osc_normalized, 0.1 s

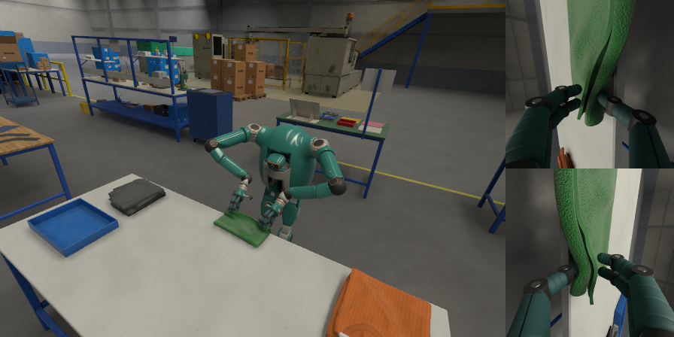R 481 -98 37, 84 14 -53, 52 10 85, 23, tips 0 -21 145, 12 19 147, -12 19 146. L 491 115 38, 84 -15 -52, -51 9 -85, 23, tips 0 21 145, 12 -19 147, -12 -19 146. Base. Camera 1433 555 909, -78 -44 -45, -51 86 5

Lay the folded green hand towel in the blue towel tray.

[0.000, 0.000, 0.000, 0.000, 0.000, 0.000, 0.69, 0.000, 0.018, -0.001, 0.000, -0.015, -0.001, 0.000, -0.016, 0.000, 0.010, 0.003, -0.002, 0.000, 0.000, 0.000, 0.69, 0.000, -0.018, 0.000, 0.000, 0.020, 0.001, 0.000, 0.019, 0.000, 0.000, 0.000, 0.000]
